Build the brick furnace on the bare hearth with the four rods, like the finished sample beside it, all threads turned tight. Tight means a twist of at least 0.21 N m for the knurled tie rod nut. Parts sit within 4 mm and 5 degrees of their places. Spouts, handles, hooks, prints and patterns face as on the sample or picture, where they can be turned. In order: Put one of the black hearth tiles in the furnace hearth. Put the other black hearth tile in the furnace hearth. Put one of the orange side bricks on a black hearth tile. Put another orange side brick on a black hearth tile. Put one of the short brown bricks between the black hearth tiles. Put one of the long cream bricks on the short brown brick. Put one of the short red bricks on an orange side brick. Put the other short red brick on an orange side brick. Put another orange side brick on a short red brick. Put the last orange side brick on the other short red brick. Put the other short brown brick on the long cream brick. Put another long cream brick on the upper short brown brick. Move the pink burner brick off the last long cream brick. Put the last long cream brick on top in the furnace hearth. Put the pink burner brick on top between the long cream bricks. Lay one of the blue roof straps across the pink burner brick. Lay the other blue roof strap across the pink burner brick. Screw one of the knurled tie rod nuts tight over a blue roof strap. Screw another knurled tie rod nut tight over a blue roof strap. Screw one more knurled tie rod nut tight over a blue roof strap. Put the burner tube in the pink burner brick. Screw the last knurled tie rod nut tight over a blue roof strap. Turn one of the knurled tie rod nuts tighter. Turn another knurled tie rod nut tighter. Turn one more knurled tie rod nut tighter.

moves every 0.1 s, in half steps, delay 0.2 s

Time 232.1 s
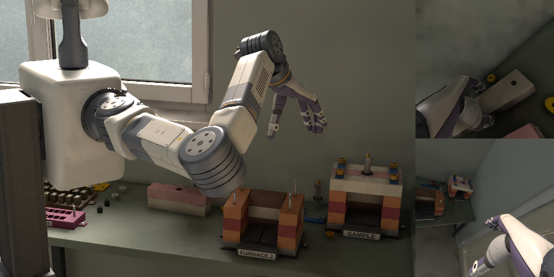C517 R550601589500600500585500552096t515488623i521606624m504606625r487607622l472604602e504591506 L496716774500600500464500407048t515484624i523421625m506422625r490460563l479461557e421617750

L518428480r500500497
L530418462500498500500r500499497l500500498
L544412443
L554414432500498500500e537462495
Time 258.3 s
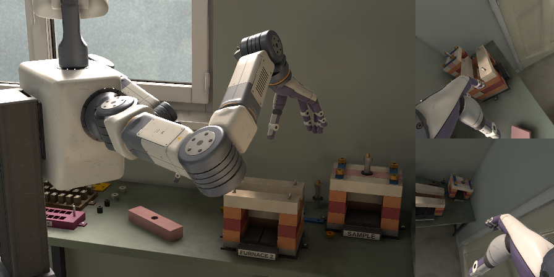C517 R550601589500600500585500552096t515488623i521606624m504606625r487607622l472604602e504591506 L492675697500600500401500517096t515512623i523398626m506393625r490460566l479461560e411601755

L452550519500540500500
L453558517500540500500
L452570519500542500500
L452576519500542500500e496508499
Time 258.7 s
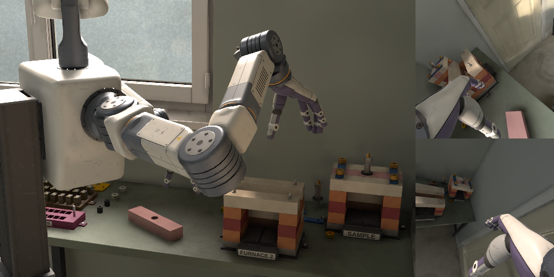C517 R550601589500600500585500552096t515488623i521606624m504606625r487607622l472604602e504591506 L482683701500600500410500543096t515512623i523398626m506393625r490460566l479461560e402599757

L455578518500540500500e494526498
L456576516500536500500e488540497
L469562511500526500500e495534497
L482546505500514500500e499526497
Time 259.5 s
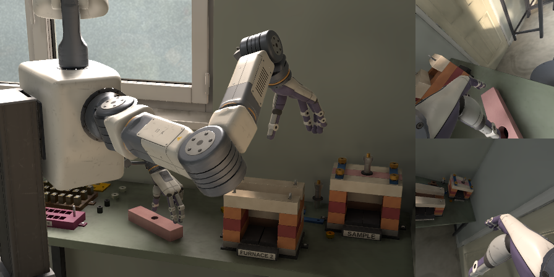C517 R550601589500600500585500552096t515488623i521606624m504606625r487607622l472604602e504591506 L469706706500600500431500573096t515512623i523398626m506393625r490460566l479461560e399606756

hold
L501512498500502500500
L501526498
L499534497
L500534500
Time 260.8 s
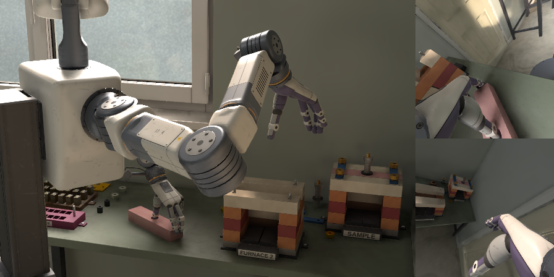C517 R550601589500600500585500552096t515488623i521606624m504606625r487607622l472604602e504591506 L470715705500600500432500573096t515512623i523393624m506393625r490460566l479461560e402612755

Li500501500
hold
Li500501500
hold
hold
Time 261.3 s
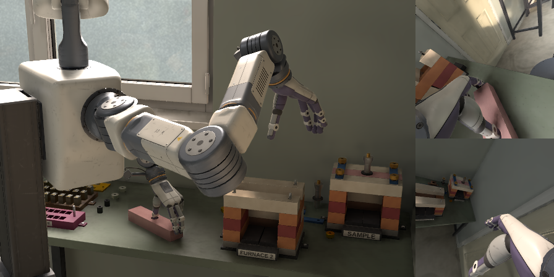C517 R550601589500600500585500552096t515488623i521606624m504606625r487607622l472604602e504591506 L470715705500600500432500573096t516512623i523394624m506393625r490460566l479461560e402612755

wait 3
Lt499494501i500505501m500504500
Lt499489502i500510502m500506501
Li500508501m500506500
Lt500493502i500505502m500502501
Lt501476503i500513503m500510501r500500498l500499498
Lt502459501i499522504m500518501r500500497l501500497
L500500500t502450498i499527503m499523500l501499497
L501484498m499522499r500500497l501499497
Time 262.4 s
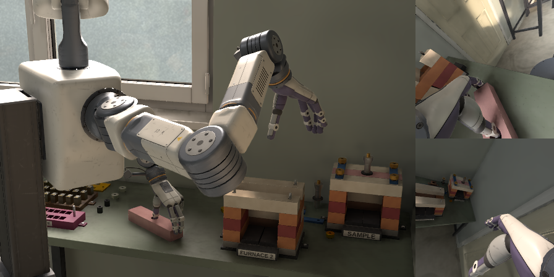C517 R550601589500600500585500552096t515488623i521606624m504606625r487607622l472604602e504591506 L470715705500600500432500573096t515508624i524397625m506397626r490460565l478461560e402612755

L504464498r500500497
L517436497500498500500t503452497m500523499l500500498
L529414495502496501500r500500497l500500498e488466507
L545396494502494501500e496460507
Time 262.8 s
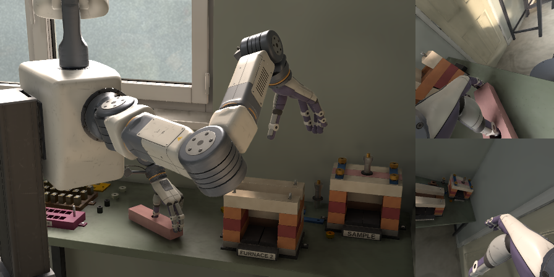C517 R550601589500600500585500552096t515488623i521606624m504606625r487607622l472604602e504591506 L470713705500600500432500573094t515506624i524397625m506398626r490460562l479460556e401611755

L550392492502492501500r500499497l500499498e509458504
L560392489500490500500e522454503
L564396487500488500500
L574400486502488501500r499499499l500499498
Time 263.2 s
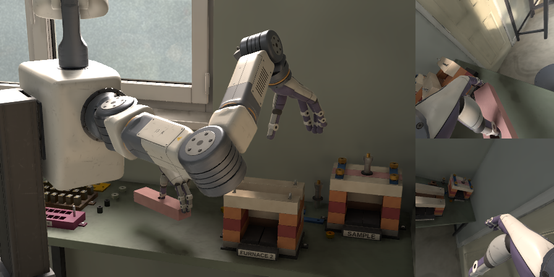C517 R550601589500600500585500552096t515488623i521606624m504606625r487607622l472604602e504591506 L477694704500600500429500570093t515506624i524397625m507398626r490460559l479460553e400603756

L579408485502486501500
L589420484502484501500
L597430483500484500500r500499499e581466482
L604442480500484500500e590466475
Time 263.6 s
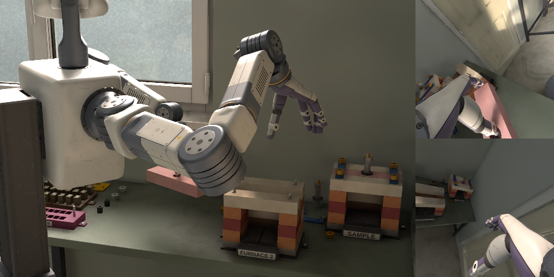C517 R550601589500600500585500552096t515488623i521606624m504606625r487607622l472604602e504591506 L491674701500600500423500564093t515506624i524397625m507398625r490458557l478458551e408596756

L610450479502482501500
L611456480502480501500
L614458479500480500500
L612464478500480500500
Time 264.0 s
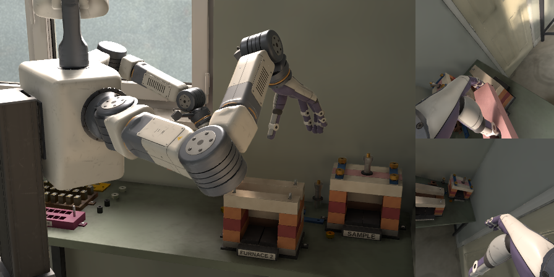C517 R550601589500600500585500552096t515488623i521606624m504606625r487607622l472604602e504591506 L509663698500600500417500556093t515506624i524398625m507398626r490458556l478458551e425590752

L615470477501480498500e592486443
L614492479503480499500e592498436
L614514479503480499500e589512429
L606538481502482501500e584534426
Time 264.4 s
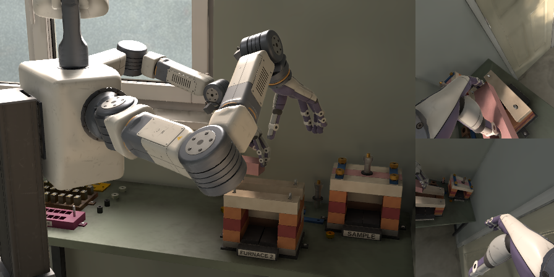C517 R550601589500600500585500552096t515488623i521606624m504606625r487607622l472604602e504591506 L535655693500600499409500543093t515506624i524398625m507398626r490458556l478458551e443587743

L597550483501484498500e575540425
L570552488501488498500
L538546494
L514526500t504453498i497527503r500499500
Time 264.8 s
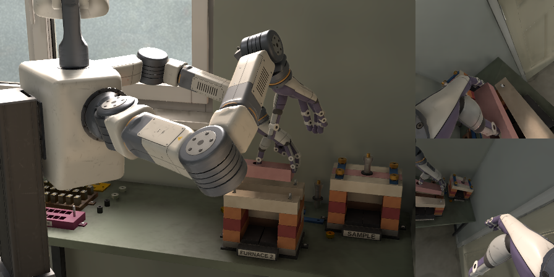C517 R550601589500600500585500552096t515488623i521606624m504606625r487607622l472604602e504591506 L554659690499600500405500532093t515506624i524397625m507398625r490458556l478458551e460592728

hold
L499500502502500501500
hold
hold
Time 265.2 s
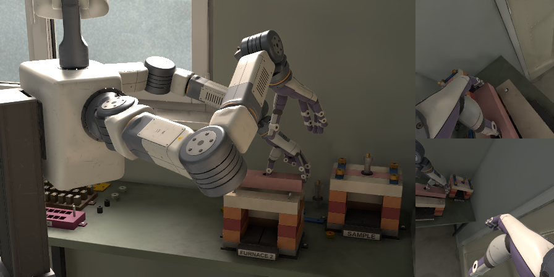C517 R550601589500600500585500552096t515488623i521606624m504606625r487607622l472604602e504591506 L562667689501600500404501528094t516506624i524397625m507398626r490457556l478458551e464597723

L497504501502500504500t501452497
L497508501
L497512501502500504500
L500514500
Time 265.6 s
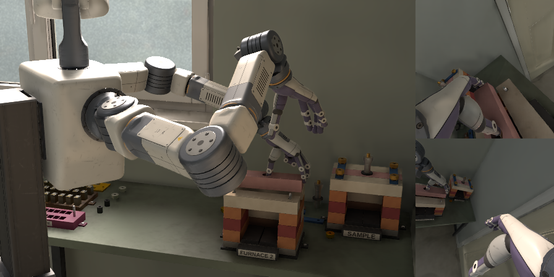C517 R550601589500600500585500552096t515488623i521606624m504606625r487607622l472604602e504591506 L562668689500600501404500528094t517507624i523397625m506398625r490457556l478458551e464597723

L500518500501502503500
L500522500
L500530500t500453498i499527503
L501538498
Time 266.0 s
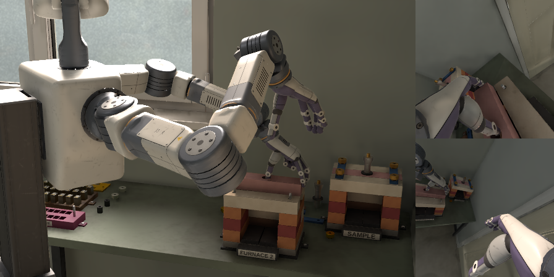C517 R550601589500600500585500552096t515488623i521606624m504606625r487607622l472604602e504591506 L561671689499600501404498528093t516506624i523397625m506398625r490457556l478458551e464600722

L501532498
L500522500
L500508500
hold
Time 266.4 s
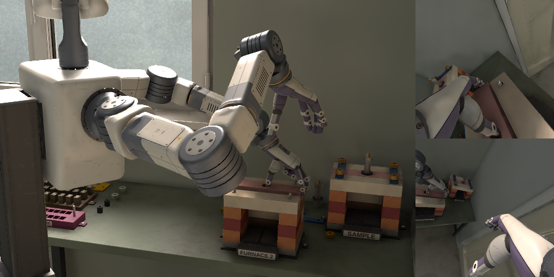C517 R550601589500600500585500552096t515488623i521606624m504606625r487607622l472604602e504591506 L562678689498600501404498529094t515507624i523398625m506398625r490457556l478458551e465604720

L498500499
hold
hold
L500502500t500475502i499513502m500511500
L500500500t501500500i500501500m500501500
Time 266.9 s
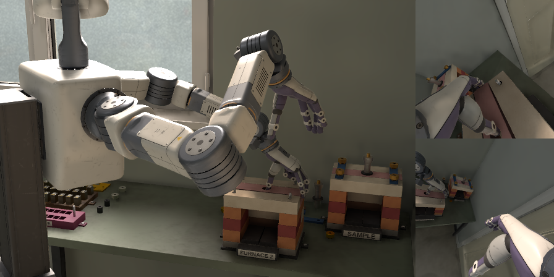C517 R550601589500600500585500552096t515488623i521606624m504606625r487607622l472604602e504591506 L562679689499600501404498529094t515507624i524398625m507398625r490457556l478458551e465605720

Lt500502500i500498500m500498500
Lt500503499i500497500m500497500
L500500500500500500500t500502499i500497499
hold
hold
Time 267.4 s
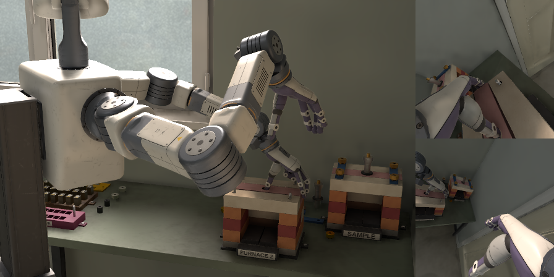C517 R550601589500600500585500552096t515488623i521606624m504606625r487607622l472604602e504591506 L562679689498600501404498529096t515511623i524393624m507395625r490457556l478458551e465605720

Lt500501500
Li500497499
hold
Li500496498
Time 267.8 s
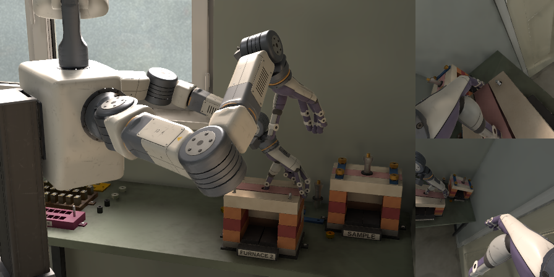C517 R550601589500600500585500552096t515488623i521606624m504606625r487607622l472604602e504591506 L562679689499600501404498529096t515512622i523395625m507394625r490457556l478458551e465605720

Li500499499
hold
hold
hold
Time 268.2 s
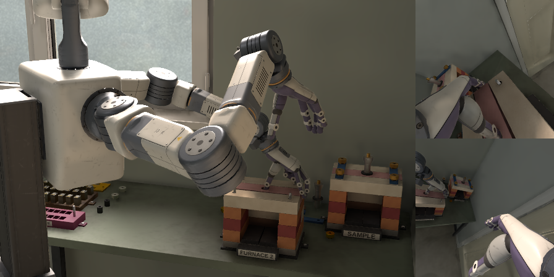C517 R550601589500600500585500552096t515488623i521606624m504606625r487607622l472604602e504591506 L562679689498600501404498529096t515513623i523395624m507394625r490457556l478458551e465605720

hold
Lt500499500i500496498
hold
Lt500498500i501495498
Lt500496501i501495498
Lt500495502i501495498
Lt500494502i500498499
L500500500t501494502i500499500
Lt501493501
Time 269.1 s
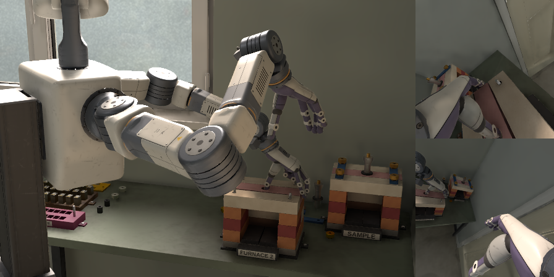C517 R550601589500600500585500552096t515488623i521606624m504606625r487607622l472604602e504591506 L562679689498600501404498529096t515510623i524393624m507394625r490457556l478458551e465605720

hold
hold
Li500501500
Lt500497501m500501501
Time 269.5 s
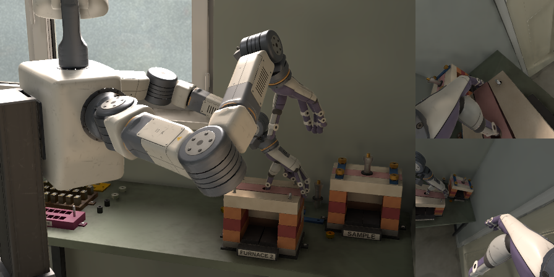C517 R550601589500600500585500552096t515488623i521606624m504606625r487607622l472604602e504591506 L561679689498600501404498529096t516506624i524391623m507394625r490457556l478458551e465605720

L500500500i499502501
Lt500498501
hold
Li500503501m500502500
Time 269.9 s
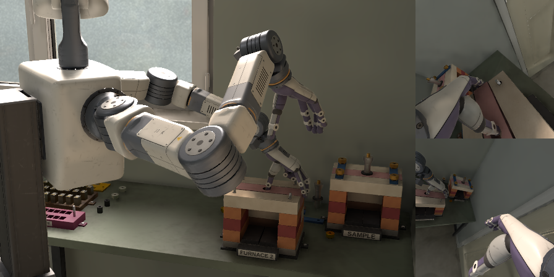C517 R550601589500600500585500552096t515488623i521606624m504606625r487607622l472604602e504591506 L562679689498600501404498529096t516506624i523391623m507393626r490457556l478458551e465605720

Lt500498500
Li500503501
Lt500498500
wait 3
Lt500498501
hold
hold
Lt500498500
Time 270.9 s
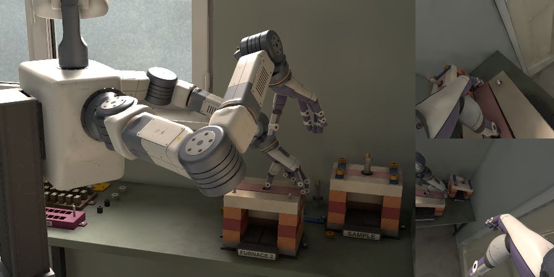C517 R550601589500600500585500552096t515488623i521606624m504606625r487607622l472604602e504591506 L562679689498600501404498529096t516507624i523393624m507394626r490457556l478458551e465605720

Li500503501
Li500504501
Lt500498501i500505501
hold
Li500505502
Li500507503m500499500
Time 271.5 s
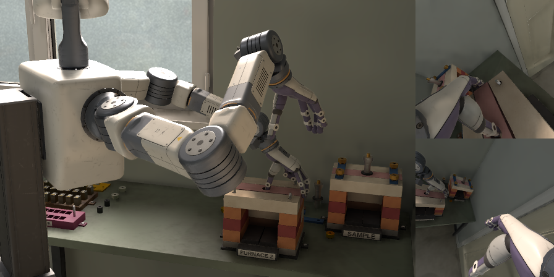C517 R550601589500600500585500552096t515488623i521606624m504606625r487607622l472604602e504591506 L562679689498600501404498529096t515508624i523395624m507395626r490457556l478458551e465605720

hold
hold
Lt501496501
L500500500t501495501i499506501
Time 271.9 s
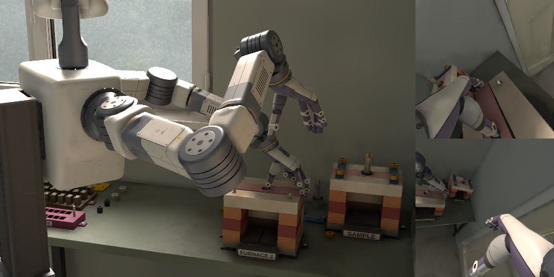C517 R550601589500600500585500552096t515488623i521606624m504606625r487607622l472604602e504591506 L562679689498600501404498529096t515509624i524395625m507394626r490457556l478458551e465605720

L500492500i499505501e503486499
L500478500t501494501i499504501
L500466500t500492502i500502500
L500460500t500492502i500499499
L498472499t499501500i501494498
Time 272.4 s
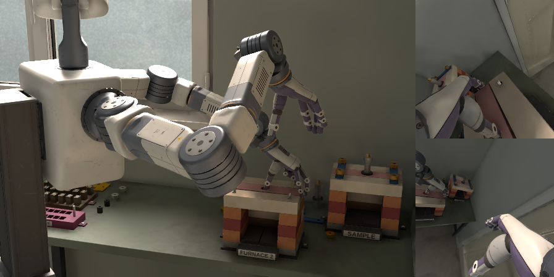C517 R550601589500600500585500552096t515488623i521606624m504606625r487607622l472604602e504591506 L562678689499600501404498529096t516511623i523399626m507394626r490457556l478458551e465603720

L500484500t499507499i501491498r500500503l500501501
Lt499508498r500502506l501502505
Lr500501504l500502504
Lr500502506
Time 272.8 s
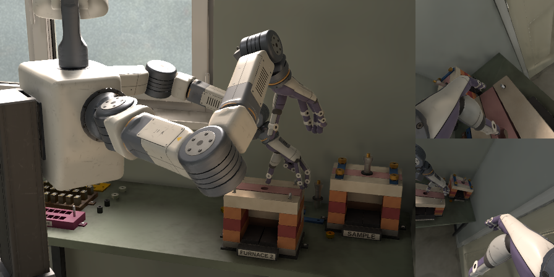C517 R550601589500600500585500552096t515488623i521606624m504606625r487607622l472604602e504591506 L561672689498600501404498529093t516506625i523401626m507394626r490457556l478458551e465600721

Lr500502504l501502503
Ll501501503
Lr500500502
hold
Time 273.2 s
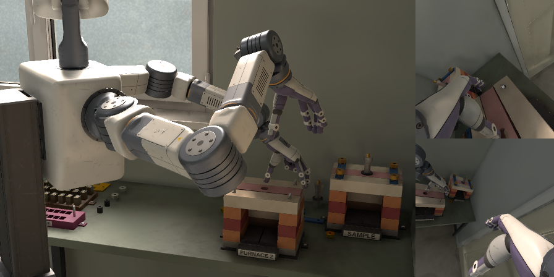C517 R550601589500600500585500552096t515488623i521606624m504606625r487607622l472604602e504591506 L562672689498600501404498529096t515512623i524394624m507394626r490460564l478461556e465600721

Ll500500501
Ll500500501
hold
Ll500499501
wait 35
L500486500
L500468500
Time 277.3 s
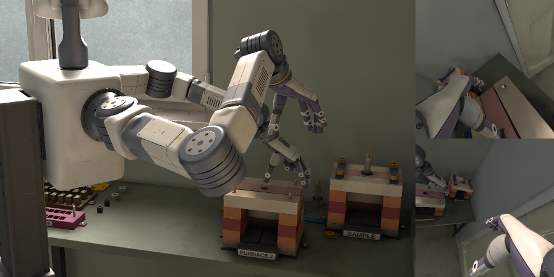C517 R550601589500600500585500552096t515488623i521606624m504606625r487607622l472604602e504591506 L562672689498600501404498529096t515512623i524394624m507394626r490460566l478461559e465600721

L500442500
L500424500
L499418502e496448507
L500422500e495450504
